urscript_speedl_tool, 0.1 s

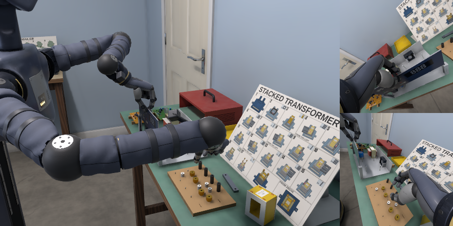R 82 445 787, -23 91 36, 50 -21 84, 24, tips 15 27 125, 24 66 125, 6 66 125, -10 41 66, -21 39 60. L -91 407 1081, 14 99 3, -92 14 -36, 0, tips 15 -40 124, 23 -52 125, 6 -53 125, -10 -43 56, -22 -41 51. Base. Camera 1397, -1 37 93, 100 2 0

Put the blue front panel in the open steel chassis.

speedl(in_tool([0.000, 0.000, 0.000, 0.00, 0.00, 0.00]), a=5) # right
rq_move(192) # right
set_thumb([0.000, 0.000, 0.000]) # right
set_index([0.000, 0.000, 0.000]) # right
set_middle([0.000, 0.000, 0.000]) # right
set_ring([0.000, 0.000, 0.000]) # right
set_little([0.000, 0.000, 0.000]) # right
speedl(in_tool([0.004, 0.006, 0.023, 0.00, 0.00, 0.00]), a=5) # left
rq_move(255) # left
set_thumb([0.000, 0.000, 0.000]) # left
set_index([0.000, 0.000, 0.000]) # left
set_middle([0.000, 0.000, 0.000]) # left
set_ring([0.000, 0.000, 0.000]) # left
set_little([0.000, 0.000, 0.000]) # left
set_base([0.000, 0.000, 0.00])
